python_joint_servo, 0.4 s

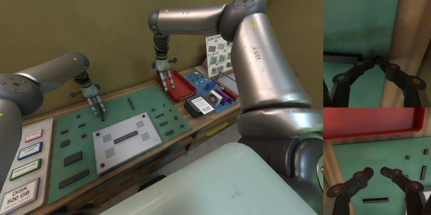R joints 119 28 -126 73 -77 30 -52, 636 -270 135, 0 0 -100, -100 -5 0, 11, tips 0 -15 145, 23 102 129, 0 13 146, -23 103 129. L joints 101 -3 -141 36 -62 46 -40, 725 138 32, 2 0 -100, 100 8 2, 7, tips 0 13 145, 23 -103 129, 0 -11 147, -23 -99 132. Torso joints 625. Base. Head -25 50. Camera 126 -33 548, 58 -27 -77, -42 -91 0
right.servo_j([2.069, 0.483, -2.192, 1.274, -1.341, 0.521, -0.907])
right.gripper.move(0.011)
right.move_thumb(0.000, -0.015, 0.145)
right.move_index(0.023, 0.102, 0.129)
right.move_middle(0.000, 0.013, 0.146)
right.move_ring(-0.023, 0.103, 0.129)
left.servo_j([1.758, -0.050, -2.464, 0.620, -1.086, 0.808, -0.690])
left.gripper.move(0.007)
left.move_thumb(0.000, 0.013, 0.145)
left.move_index(0.023, -0.103, 0.129)
left.move_middle(0.000, -0.011, 0.147)
left.move_ring(-0.023, -0.099, 0.132)
torso.move(0.625)
base.move(0.000, 0.000, 0.000)
head.move(-0.435, 0.871)

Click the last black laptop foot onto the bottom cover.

right.servo_j([2.069, 0.482, -2.192, 1.272, -1.341, 0.521, -0.908])
right.move_index(0.023, 0.103, 0.129)
right.move_middle(0.000, 0.014, 0.147)
left.servo_j([1.755, -0.048, -2.458, 0.625, -1.085, 0.798, -0.688])
left.gripper.move(0.000)
left.move_thumb(0.000, 0.009, 0.145)
left.move_middle(0.000, -0.006, 0.147)
left.move_ring(-0.023, -0.103, 0.129)
base.move(0.000, 0.000, -0.001)
head.move(-0.432, 0.871)
